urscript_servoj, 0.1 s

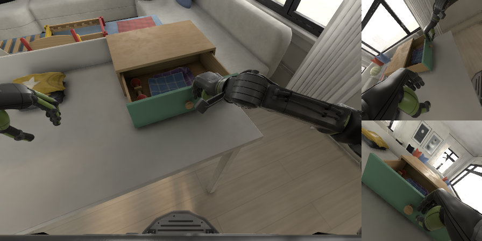R joints 63 42 -71 121 34 -64 52, 488 -61 960, 24 13 -96, 85 45 27, 9, tips 15 35 124, 21 58 125, 4 59 125, -13 59 122, -28 61 109. L joints 117 102 -94 135 106 -73 -5, 303 313 1061, 0 -1 -100, -76 65 0, 42, tips 15 -19 124, 21 -75 125, 4 -75 126, -13 -76 122, -28 -77 109. Torso joints 419. Base. Head 0 54. Camera 92 1 1378, 59 0 -81, 0 -100 0
servoj([1.1063, 0.7413, -1.2358, 2.1201, 0.5919, -1.1229, 0.9056]) # right
rq_move(232) # right
set_thumb([0.015, 0.035, 0.124]) # right
set_index([0.021, 0.058, 0.125]) # right
set_middle([0.004, 0.059, 0.125]) # right
set_ring([-0.013, 0.059, 0.122]) # right
set_little([-0.028, 0.061, 0.109]) # right
servoj([2.0421, 1.7851, -1.6447, 2.3508, 1.8491, -1.2682, -0.0922]) # left
rq_move(144) # left
set_thumb([0.015, -0.019, 0.124]) # left
set_index([0.021, -0.075, 0.125]) # left
set_middle([0.004, -0.075, 0.126]) # left
set_ring([-0.013, -0.076, 0.122]) # left
set_little([-0.028, -0.077, 0.109]) # left
set_torso([0.419])
set_base([0.000, 0.000, 0.0000])
set_head([-0.0005, 0.9415])

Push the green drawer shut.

servoj([1.1222, 0.7017, -1.2372, 2.0493, 0.6167, -1.1080, 0.8755]) # right
rq_move(224) # right
set_thumb([0.015, 0.035, 0.125]) # right
set_middle([0.003, 0.066, 0.127]) # right
set_ring([-0.013, 0.058, 0.122]) # right
servoj([2.0416, 1.7833, -1.6458, 2.3482, 1.8491, -1.2673, -0.0932]) # left
set_thumb([0.015, -0.018, 0.124]) # left
set_middle([0.004, -0.076, 0.125]) # left
set_little([-0.028, -0.078, 0.109]) # left
set_base([0.000, 0.000, 0.0001])
